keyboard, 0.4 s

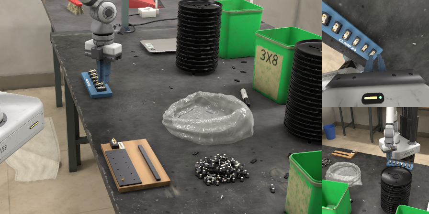R -168 564 1440, -1 100 -1, 88 0 -47, 12. Camera 1385, 1 42 91, 100 -3 0

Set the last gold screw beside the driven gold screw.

> d15 r22 s85 k1 q23 j1
